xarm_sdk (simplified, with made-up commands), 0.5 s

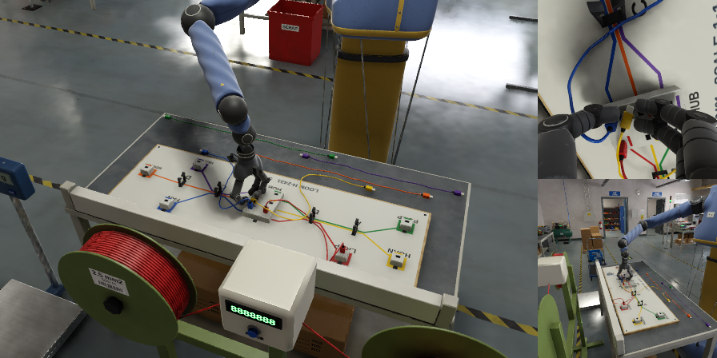R 765 -431 58, 6 5 -100, -82 58 -2, 20, tips 0 -22 159, 15 20 160, -15 20 160. Base. Camera 1975 -197 1184, -76 -10 -64, -13 99 0
arm.set_servo_cartesian([765.3, -430.8, 57.7, -178.9, 4.5, -125.2])
arm.set_gripper_position(111)
arm.move_thumb(0.0, -22.1, 158.7)
arm.move_index(15.2, 20.0, 160.0)
arm.move_middle(-15.2, 20.4, 159.9)
base.move(0.0, 0.0, 0.0)

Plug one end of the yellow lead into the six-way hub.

arm.set_servo_cartesian([765.6, -429.8, 50.9, -178.9, 4.5, -125.1])
arm.set_gripper_position(113)
arm.move_thumb(0.0, -22.1, 159.0)
arm.move_index(15.2, 20.4, 160.2)
arm.move_middle(-15.2, 20.5, 160.2)
